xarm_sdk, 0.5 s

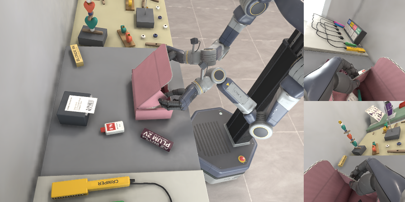R 528 -118 132, 91 18 -37, 17 -98 -6, 0, tips 15 38 124, 23 51 125, 5 52 125, -10 43 56, -22 42 51. L 547 98 132, 86 -34 -37, -34 -94 7, 1, tips 16 -38 124, 24 -54 125, 7 -54 125, -10 -43 56, -22 -42 51. Base. Camera 788 624 888, -21 -56 -80, -97 22 10
right.set_servo_cartesian([528.1, -118.2, 132.3, -170.7, -67.9, 1.0])
right.set_gripper_position(0)
right.move_thumb(14.9, 37.6, 123.9)
right.move_index(23.2, 50.6, 124.9)
right.move_middle(5.2, 51.6, 125.2)
right.move_ring(-9.8, 42.7, 55.7)
right.move_little(-21.8, 41.9, 50.6)
left.set_servo_cartesian([547.2, 98.2, 131.8, 169.2, -67.8, -9.8])
left.set_gripper_position(11)
left.move_thumb(15.8, -37.6, 124.3)
left.move_index(23.6, -53.6, 124.5)
left.move_middle(7.3, -54.1, 125.4)
left.move_ring(-9.8, -43.0, 56.0)
left.move_little(-22.0, -41.5, 50.7)
base.move(0.0, 0.0, 0.0)

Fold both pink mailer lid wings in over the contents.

right.set_servo_cartesian([529.2, -116.1, 128.0, -171.1, -66.9, 1.9])
right.move_thumb(16.2, 55.7, 116.9)
right.move_index(21.7, 42.0, 121.1)
right.move_middle(5.3, 43.4, 120.3)
right.move_ring(-9.9, 42.9, 55.3)
right.move_little(-21.5, 41.9, 50.7)
left.set_servo_cartesian([547.9, 95.4, 129.9, 169.6, -67.2, -10.7])
left.set_gripper_position(372)
left.move_thumb(15.6, -18.4, 124.2)
left.move_index(23.4, -77.0, 124.2)
left.move_middle(6.8, -80.2, 123.8)
left.move_ring(-9.8, -40.8, 60.8)
left.move_little(-21.5, -39.9, 55.5)
base.move(0.0, 0.1, 0.0)
